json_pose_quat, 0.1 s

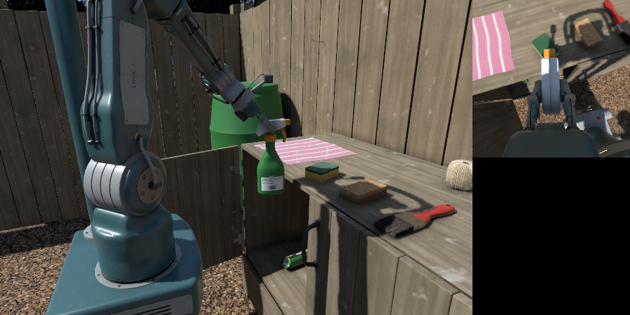R 412 217 1034, 70 -16 -70, -23 -97 -1, 24. Base. Camera 59 -554 1205, 29 91 -30, 95 -31 -4
{"arm": {"position": [0.412, 0.217, 1.034], "rotation": [0.039, 0.915, -0.108, 0.387], "gripper": 0.024}, "base": [0.000, 0.000, 0.000]}

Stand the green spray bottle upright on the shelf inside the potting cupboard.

{"arm": {"position": [0.407, 0.231, 0.981], "rotation": [0.037, 0.918, -0.099, 0.383], "gripper": 0.001}}
